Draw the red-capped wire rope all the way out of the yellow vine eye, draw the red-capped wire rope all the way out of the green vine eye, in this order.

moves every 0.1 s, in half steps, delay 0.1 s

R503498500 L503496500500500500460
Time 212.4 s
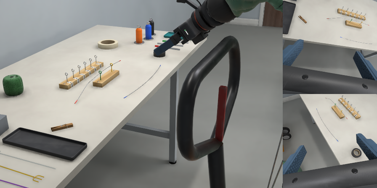C524 R566567678436558451430481569110e709600699 L518576509437561549552487584110e600478385

L511504512497496500460
L522516531494488499460
L532528548493480497462
L537534559493474497500
L540538567495472496500e467672536
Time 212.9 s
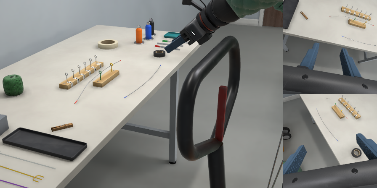C524 R566567678436559451430481569110e709600699 L523581517433563539543489590046e597491386

L538538571495472496500e452662554
L537536579496472498500e448666569
L531534578497472500500e457668582
L528536578500472500500e466664593
L520534579503472500500e472654603
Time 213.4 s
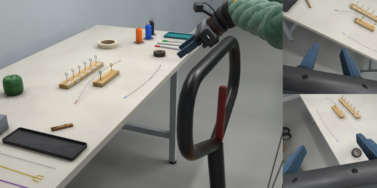C524 R565567678436559451430481569110e709600699 L532592536427566519518491598046e587535400

L513534584503472500500
L501532585504472499500
L485532586507470500500
L466528583511470502500
L447526577513470501500
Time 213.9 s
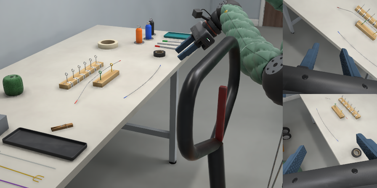C524 R566567678436559451430481569110e709600699 L531602559425566502491486599046e581572430

L430522564513470501500
L422520556516472501500
L415518543518472502500
L412518535520472501500
L407518532523472501500
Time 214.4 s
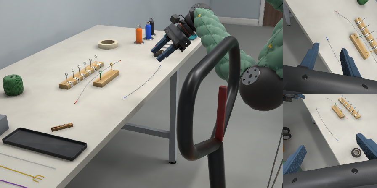C524 R566567678436559450430481569110e709600699 L510608575426566491464473589046e576588456

L406520527524474500500
L409522523526474499500
L415522521526474499500
L416522520529476499500
L418522519528478498500
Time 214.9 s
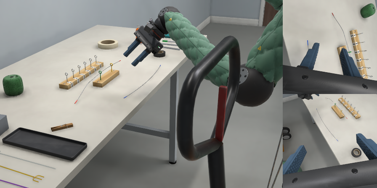C524 R566567678436559450430481569110e709600699 L485615584430570487443455569046e574594474

L421524517529478496500
L424524517531478495500
L427526515530480494500
L436524514528482495500
L449520511524486495500
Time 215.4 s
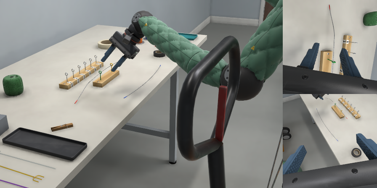C524 R566567678436559450430481569110e709600699 L465623589436576493429444542046e572597489

L460514509518490497500
L477506502510494497500
hold
hold
hold
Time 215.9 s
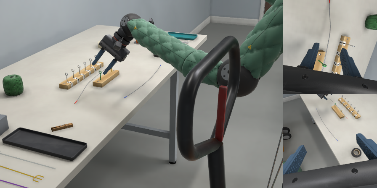C524 R566567678436558450430481569110e709600699 L457626591438579497425442531046e571597495

hold
L500496497
L501494494
hold
hold
hold
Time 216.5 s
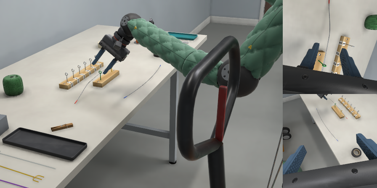C524 R566567678436558450430481569110e709600699 L457625591438578497425442531046e571597495

L490512497
L480528497501498502500
L473540497503498500500
L470544496503498500500
L472538495503498500500
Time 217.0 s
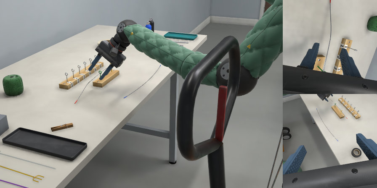C524 R566567678436558450430481569110e709600699 L453633591438578497425441529046e570597497

L478532496503498500500
L483520497
L490512497
L495504496
hold
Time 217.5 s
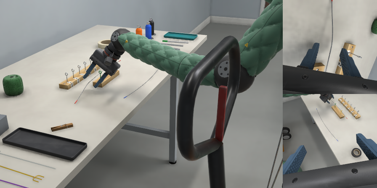C524 R566567678436558450430481569110e709600699 L447640590438578497424441528046e569596500

L502498499
hold
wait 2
L500496497500500500460
L500496497500500500460
L502496499500500500460
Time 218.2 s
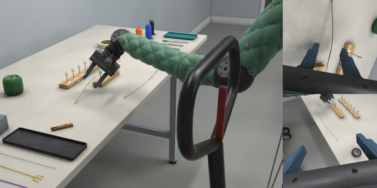C524 R566567678436558450430481569110e709600699 L447640590438578497424441528046e569596500

L503498498500500500460
hold
hold
hold
hold
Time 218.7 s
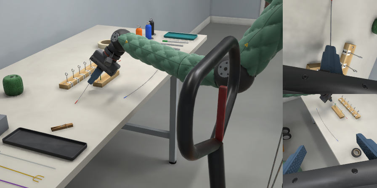C524 R566567678436558450430481569110e709600699 L447640590438578497424441528000e569596500

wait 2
L494496485
L488496469
L480494451
L475494437498500501500
L471494428496500501500
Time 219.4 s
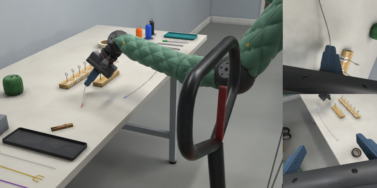C524 R566567678436558450430481569110e709600699 L444640583438578497424441528000e569596496

L468496420
L467496418497500500500
L465498417
L465502419497502502500
L467508418497502502500
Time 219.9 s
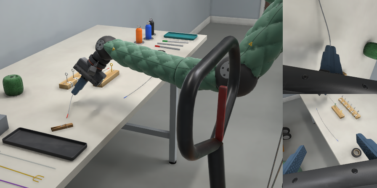C524 R566567678436558450430481569110e709600699 L435640562438578495425442530000e567592485

L468514420497500500500
L468516424497500500500
L473514431
L478512442498500501500
L484506457498500501500
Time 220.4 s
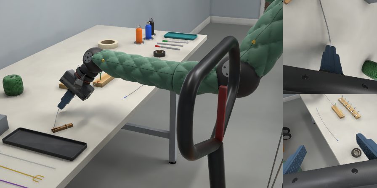C524 R566567678436559450430481569110e709600699 L426644542437578493425442532000e565588475

L489500471
L496498483
L501498494
hold
hold
hold
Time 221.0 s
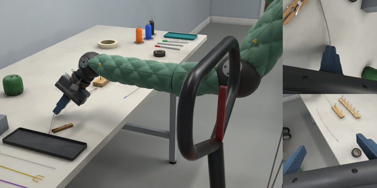C524 R566567678436559450430481569110e709600699 L424645537437577493425442533000e565587473

hold
L501496502
L502496503
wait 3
L502496499500500500516
hold
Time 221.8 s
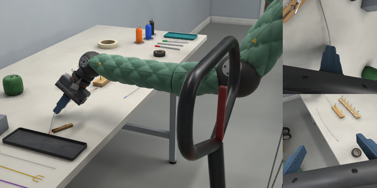C524 R566567678436559451430481569110e709600699 L424645537437577493425442533000e565587473

hold
hold
hold
hold
L508476501500500500540
L516454508500500500540e500500503
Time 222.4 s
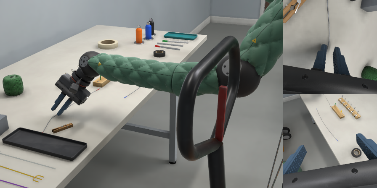C524 R566567678436559451430481569110e709600699 L424645537437577493425442533016e565587473

L525436521500500500540
L536430533500500500540
L541428544500500500540
L546434551500500500540
L547440552500500500520
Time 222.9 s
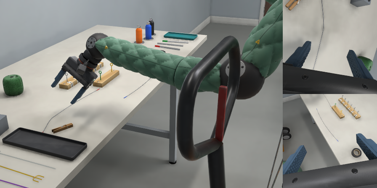C524 R566567678436559450430481569110e709600699 L431629544437578493425442533090e566587470

L546446551
L537458542
L529470534
L516482518
hold
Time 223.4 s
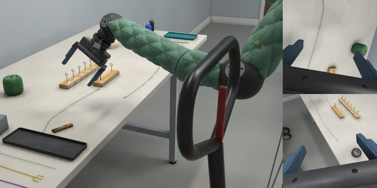C524 R566567678436558450430481569110e709600699 L442617557437577493425442533110e567588473

hold
hold
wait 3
L502498496
hold
hold
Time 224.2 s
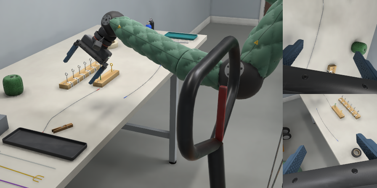C524 R566567678436559450430481569110e709600699 L442616558437578493425442533110e566588473

hold
hold
hold
hold
hold
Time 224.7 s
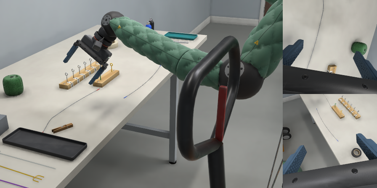C524 R566567678436559450430481569110e709600699 L442616557437578493425442533110e567588473

hold
hold
hold
hold
hold
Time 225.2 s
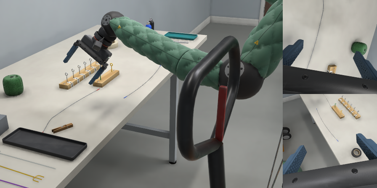C524 R566567678436559450430481569110e709600699 L442616558437578493425442533110e567588473

done
